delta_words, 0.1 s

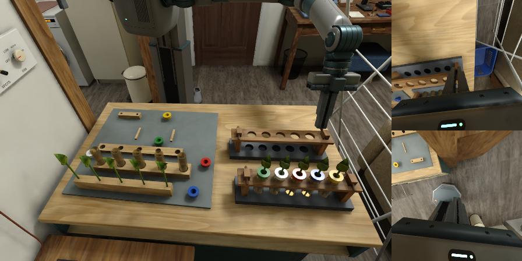R -532 226 944, 0 100 0, -90 0 43, 2. L 389 510 517, -3 94 -34, 100 0 -9, 6. Base. Camera 1485, -4 71 70, 100 5 0

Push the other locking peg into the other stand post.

R right 0 open 4 L right 1 down 1 away 4 tipaway 0 close 6 B500500500
